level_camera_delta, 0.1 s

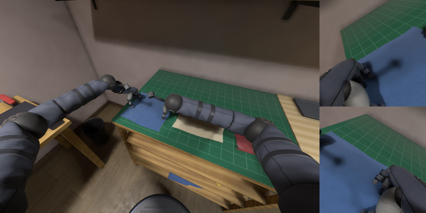R 32 490 438, -22 97 6, 33 1 94, 41, tips 15 8 124, 15 86 125, 6 44 74, -10 41 66, -21 39 59. L -150 490 526, 17 98 -12, -49 -2 -87, 41, tips 15 -9 124, 15 -85 126, 6 -44 74, -10 -40 66, -21 -39 59. Base. Head 0 45. Camera 1305, 0 71 71, 100 0 0

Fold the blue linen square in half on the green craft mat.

R499503498499500500495t500505500i500494500m500500499r500500500l500500500 L499504498499500500494t500494500i500506500m500500499r500500500l500500500 B500500500 E501500
